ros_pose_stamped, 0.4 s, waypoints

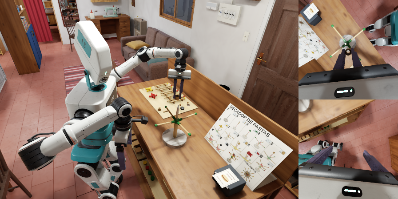R 295 -327 290, 0 0 -100, 0 -100 0, 128. L 527 98 338, -1 -21 -98, -100 2 0, 23. Base. Camera 449 -853 949, -8 82 -56, 99 11 1
right_pose: {position: {x: 0.2946, y: -0.3273, z: 0.2901}, orientation: {x: 1.000, y: 0.000, z: 0.000, w: 0.000}}
right_gripper: {position: 0.1280}
left_pose: {position: {x: 0.5267, y: 0.0980, z: 0.3381}, orientation: {x: 0.697, y: -0.710, z: 0.073, w: 0.075}}
left_gripper: {position: 0.0232}
base: {forward: 0.0000, left: 0.0000, turn_left: 0.000}

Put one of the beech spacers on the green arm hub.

right_pose: {position: {x: 0.2945, y: -0.3268, z: 0.2903}, orientation: {x: 1.000, y: 0.000, z: 0.000, w: 0.000}}
left_pose: {position: {x: 0.5366, y: 0.0677, z: 0.3434}, orientation: {x: 0.703, y: -0.704, z: 0.074, w: 0.071}}
left_gripper: {position: 0.0004}
